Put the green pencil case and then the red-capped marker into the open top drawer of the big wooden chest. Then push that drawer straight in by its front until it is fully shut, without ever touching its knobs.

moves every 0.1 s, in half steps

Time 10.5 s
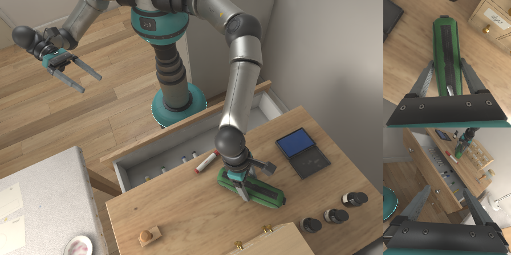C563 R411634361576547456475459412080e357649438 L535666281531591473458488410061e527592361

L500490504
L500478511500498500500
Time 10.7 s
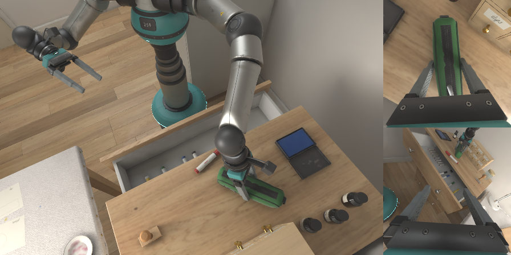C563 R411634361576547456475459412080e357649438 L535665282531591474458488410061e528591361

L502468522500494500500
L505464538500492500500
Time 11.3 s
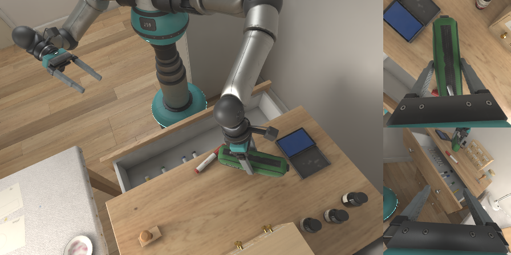C563 R411634361576547456475459412080e357649438 L537656299535592480473489404061e538580371

L513488606504466500500
L511492605506466500500
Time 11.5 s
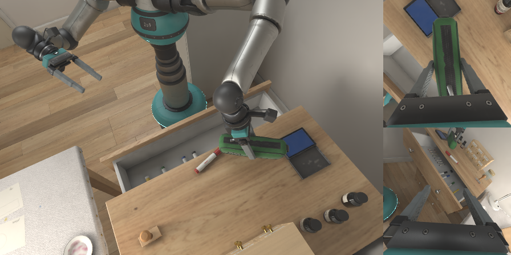C563 R411634361576547456475459412080e357649438 L538655310537592486485490402061e543578376

L509496606506464500500
L507500605506464500500
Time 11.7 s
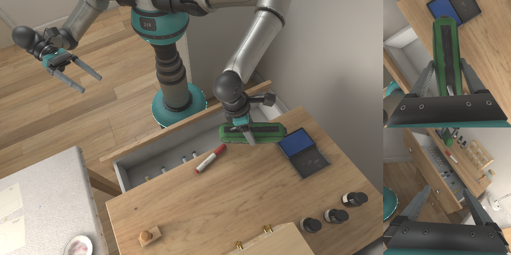C563 R411634361576547456475459412080e357649438 L539655324538592494501493400061e548577381

L506506607506466500500
L505512605507466498500e540522541
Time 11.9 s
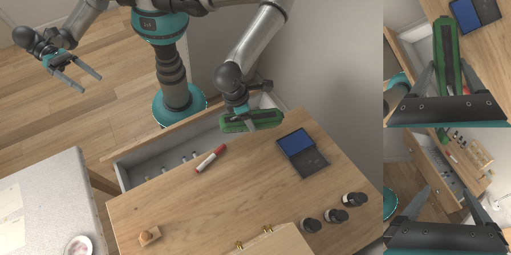C563 R411634361576547456475459412080e357649438 L539656336538593500513495401061e553578386

L505524594507464498500
L507536578506466500500
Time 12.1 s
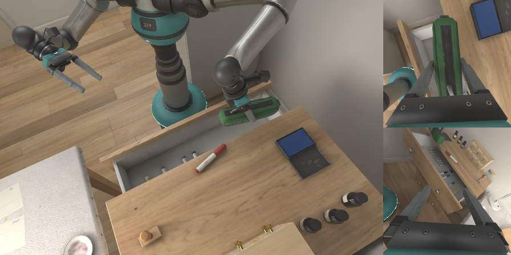C563 R411634361576547456475459412080e357649438 L540659345538592507526497403061e557581390

L508546559506468500500
L507548543504474500500
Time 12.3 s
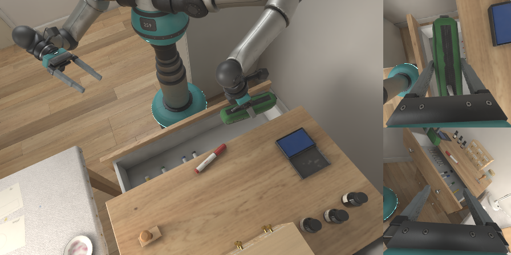C563 R411634361576547456475459412080e357649438 L541664351537592513537499407061e559585391

L505544526504480500500
L504536512502486501500
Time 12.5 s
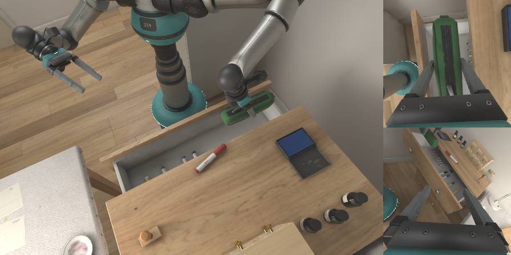C563 R411634361576547456475459412080e357649438 L541669353536592517543500410061e560587391

L503520503
L502506501500498500500
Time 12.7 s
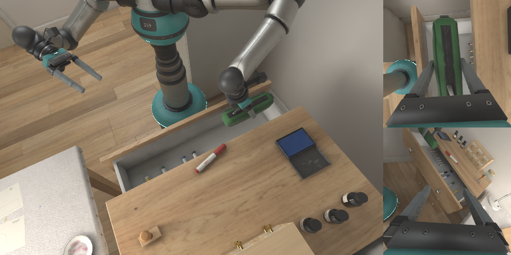C563 R411634361576547456475459412080e357649438 L541670353535592517544500410061e560588391

hold
hold
L501514498
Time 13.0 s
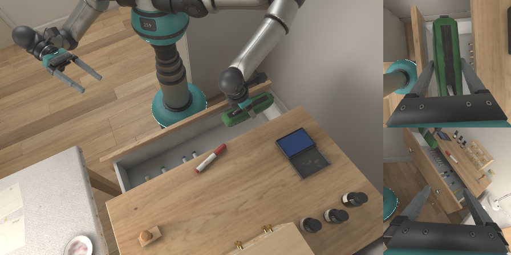C563 R411634361576547456475459412080e357649438 L541670353535592517545500410061e560588390

L501534498
L501554498
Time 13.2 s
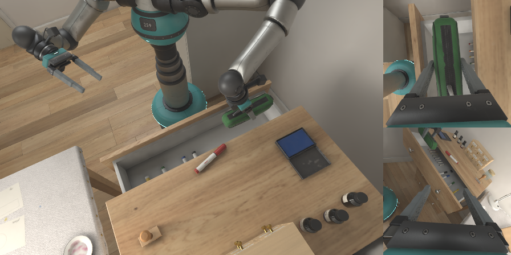C563 R411634361576547456475459412080e357649438 L542674353535592517545500410061e559589389

L501568496
L501576496
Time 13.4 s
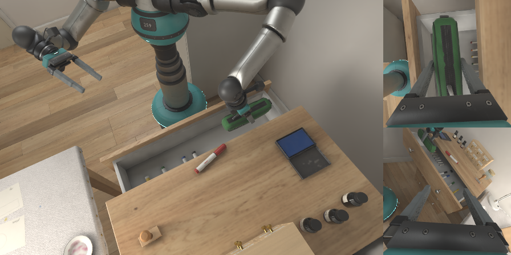C563 R411634361576547456475459412080e357649438 L542679353535592518545500411061e558591386

L501580498
L499576497
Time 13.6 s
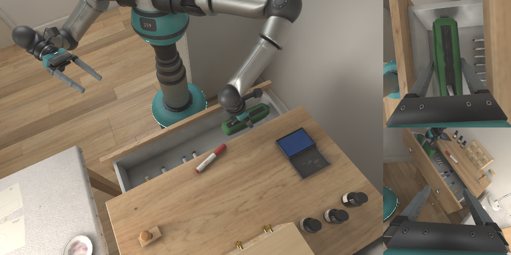C563 R411634361576547456475459412080e357649438 L542688353535592518545500411061e555593382

L498570499
L498560499
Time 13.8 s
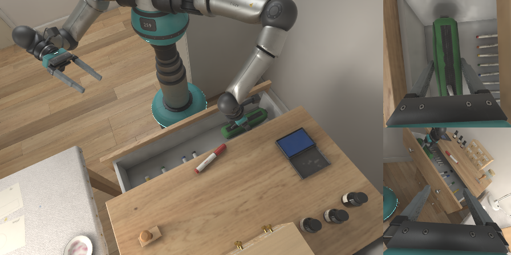C563 R411634361576548456475459412080e357649438 L542698352536592518545500411061e552595378

L500546500
L500530500
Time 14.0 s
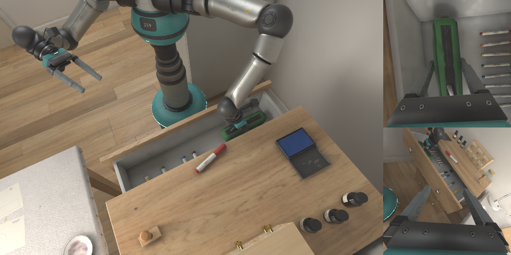C563 R411634361576548456475459412080e357649438 L542703352536592518545500411061e550597375

L500518500499500502514
L500508500
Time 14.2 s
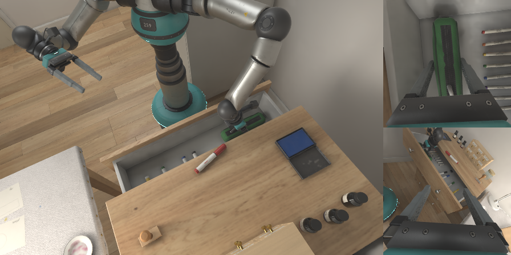C563 R411634361576548456475459412080e357649438 L542705352535592517545500411061e549598374

hold
hold
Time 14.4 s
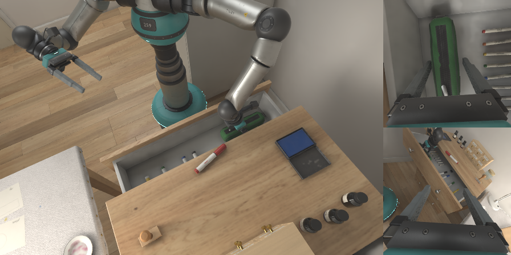C563 R411634361576547456475459412080e357649438 L542706352535592517545500411075e549598374

hold
L499500502
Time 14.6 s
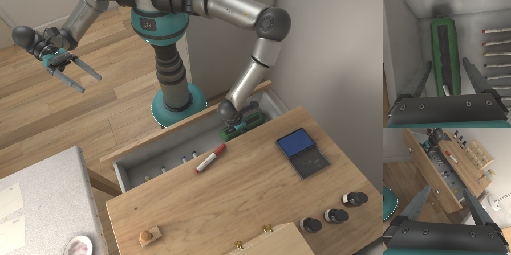C563 R411634361576547456475459412080e357649438 L542706352535592517545500411075e549598374

hold
hold
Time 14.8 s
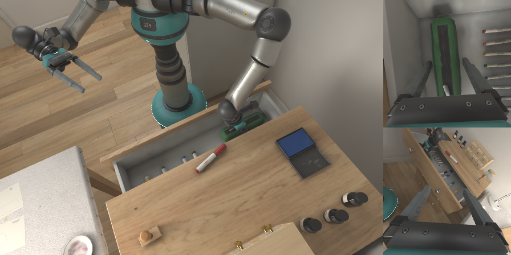C563 R411634361576547456475459412080e357649438 L542706353535592517545500411075e549598374

hold
hold
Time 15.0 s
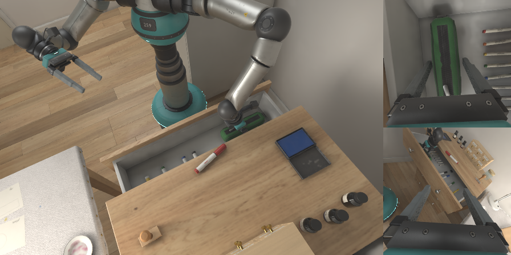C563 R411634361576547456475459412080e357649438 L542706353535592517545500411075e549598374

L496484499
L493464495501502498500
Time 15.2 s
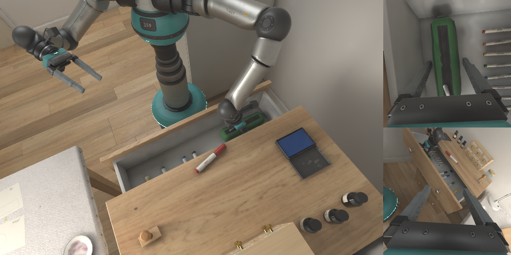C563 R411634361576547456475459412080e357649438 L542705352535592517545500411075e550598374

L491450495501504498500
L490442494500508500496
